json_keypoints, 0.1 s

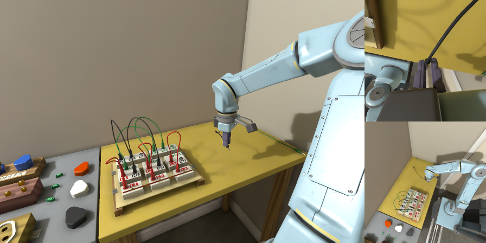R 423 -143 103, -4 -2 -100, 50 -87 0, 10. Camera 0 198 426, 84 -35 -41, -39 -92 -4
{"arm": {"points": [427.5, -140.5, 222.4, 415.0, -130.3, 102.5, 430.1, -156.6, 102.5]}}

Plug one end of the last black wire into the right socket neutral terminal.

{"arm": {"points": [422.2, -116.4, 221.9, 426.3, -100.7, 102.5, 437.8, -117.5, 102.4]}}
